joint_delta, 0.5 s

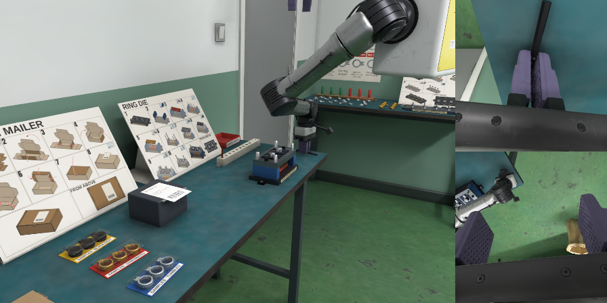R joints 123 24 -108 69 119 -98 42, 598 -170 1394, 0 0 -100, 0 -100 0, 94. L joints 50 13 -92 85 52 -77 -97, 415 -12 815, -1 0 -100, -10 99 0, 6. Torso joints 462. Base. Camera -418 1217 1271, 69 -65 -31, -68 -73 0

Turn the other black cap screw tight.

L501503499506497498503515 B500500500
